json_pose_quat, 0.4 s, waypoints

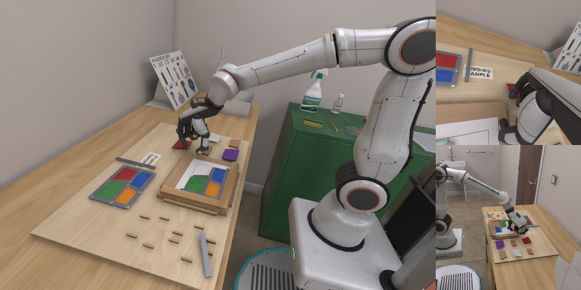R 589 -104 56, -7 13 -99, 84 -53 -13, 36, tips 21 27 165, 21 107 166, 9 62 105, -14 57 94, -31 55 84. Base. Camera 391 541 484, 13 -85 -51, -97 -22 12
{"arm": {"position": [0.589, -0.104, 0.056], "rotation": [0.074, -0.875, -0.478, 0.000], "gripper": 0.036, "thumb": [0.021, 0.027, 0.165], "index": [0.021, 0.107, 0.166], "middle": [0.009, 0.062, 0.105], "ring": [-0.014, 0.057, 0.094], "little": [-0.031, 0.055, 0.084]}, "base": [0.000, 0.000, 0.000]}

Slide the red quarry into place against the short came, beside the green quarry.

{"arm": {"position": [0.641, -0.184, 0.049], "rotation": [0.048, -0.738, -0.672, -0.034], "thumb": [0.021, 0.026, 0.165], "middle": [0.008, 0.062, 0.104], "little": [-0.030, 0.055, 0.084]}}
